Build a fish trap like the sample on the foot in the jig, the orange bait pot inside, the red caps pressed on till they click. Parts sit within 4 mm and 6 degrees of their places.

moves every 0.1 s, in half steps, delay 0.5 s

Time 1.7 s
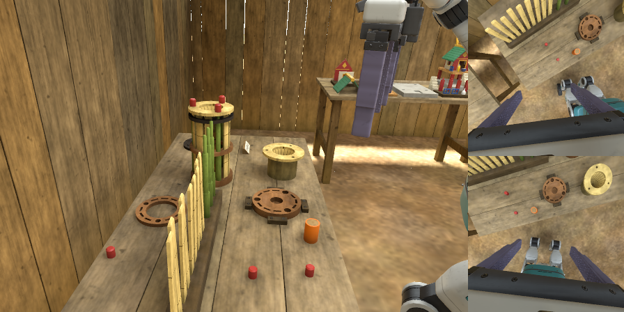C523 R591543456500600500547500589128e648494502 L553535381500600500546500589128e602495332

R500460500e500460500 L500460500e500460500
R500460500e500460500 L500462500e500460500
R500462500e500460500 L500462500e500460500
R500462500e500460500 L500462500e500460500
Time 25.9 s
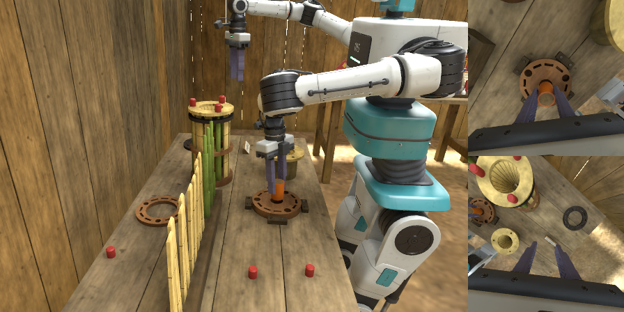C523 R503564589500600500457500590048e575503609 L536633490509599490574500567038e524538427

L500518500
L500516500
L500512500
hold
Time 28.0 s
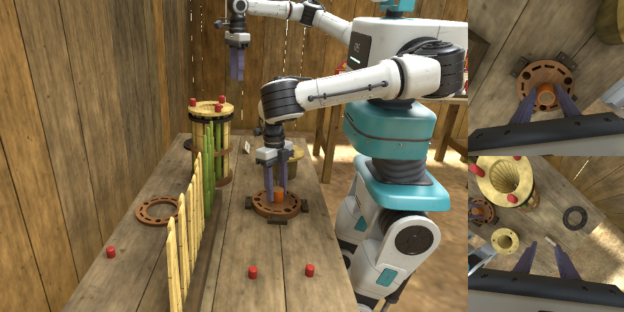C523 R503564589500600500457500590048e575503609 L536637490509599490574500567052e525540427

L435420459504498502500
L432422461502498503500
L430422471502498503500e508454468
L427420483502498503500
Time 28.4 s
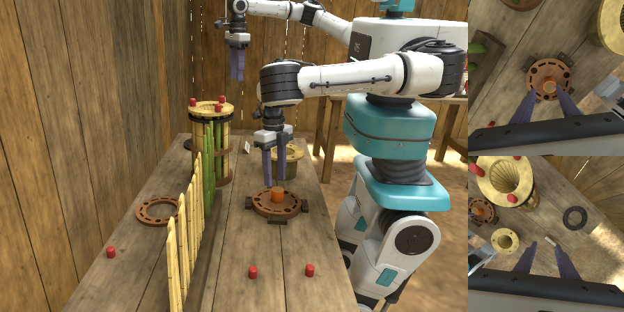C523 R503564589500600500457500590048e575503609 L529618485507599492574500568042e523529419

L426418499502498503500
R500500500 L427420513502498503500
L428422525504498505500
L427422533502498506500
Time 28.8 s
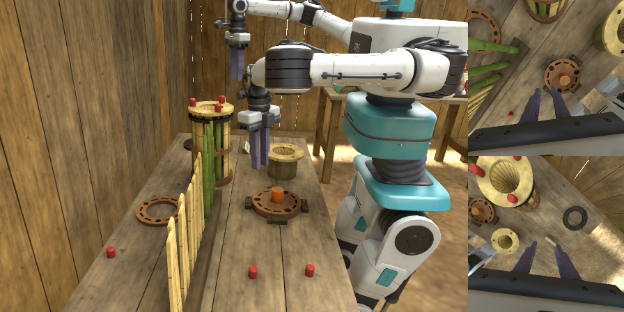C523 R503564589500600500457500590048e575503609 L516602478505600495573499568027e525519408

L432428533502498506500e499468551
L438438530504498505500e500468553
L452460522502498503500e500484543
L471490515
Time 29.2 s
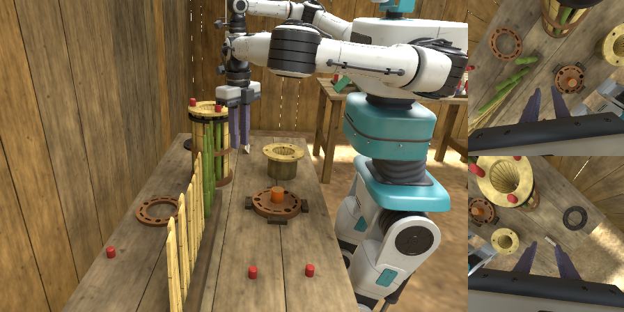C523 R503564589500600500457500590048e575503609 L500585479503600498572499570027e525512411

L485506507
hold
hold
hold
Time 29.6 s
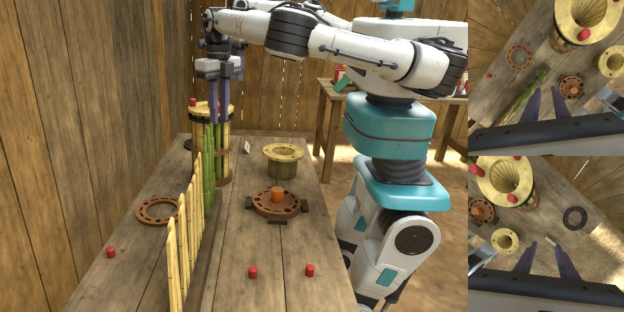C523 R503564589500600500457500590048e575503609 L486570485501600500571499571027e525507422

hold
hold
hold
hold
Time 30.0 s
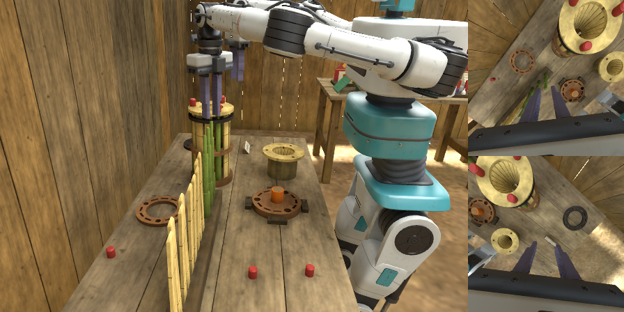C523 R503564589500600500457500590048e575503609 L484570487500600500571500571027e525507424

L500510500
L499522498
L499536498
L499542498
L500538500
L500526500
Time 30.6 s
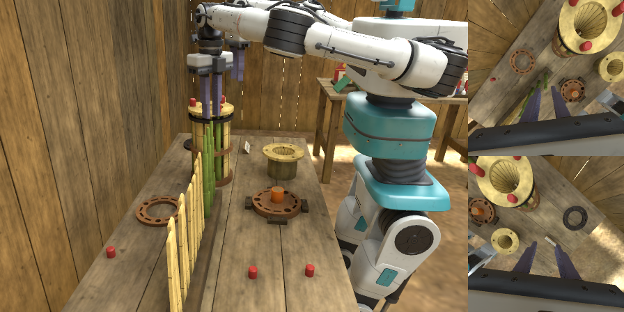C523 R503564589500600500457500590048e575503609 L484571487500600500571500571027e525508424

L500514500
hold
hold
L500498500500500500472
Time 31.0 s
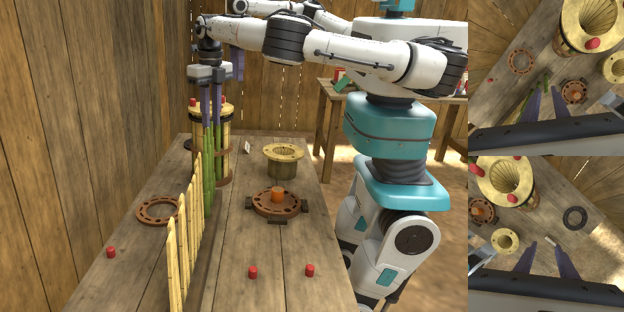C523 R503564589500600500457500590048e575503609 L483579486500600500571500571027e524512423

hold
hold
L500500500
hold
hold
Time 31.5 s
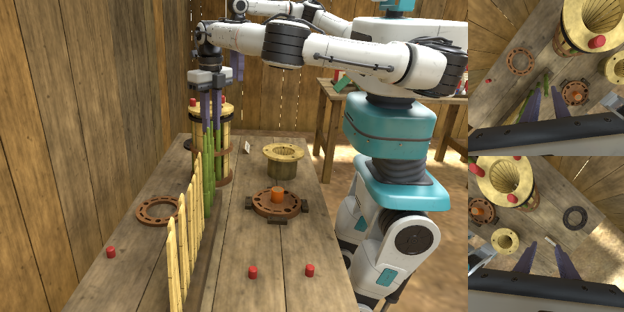C523 R503564589500600500457500590048e575503609 L483580486500600500571500571027e524513423

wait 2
L500486500
L500466500
L500438500e506466505
L506422501e509456505
L529426508
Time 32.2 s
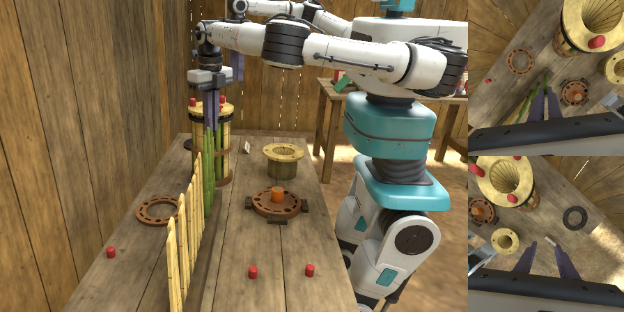C523 R503564589500600500457500590048e575503609 L483580486500600500571500571009e524513423

L555446516
L582468520
L600484524e507480482
L606496526e507480487
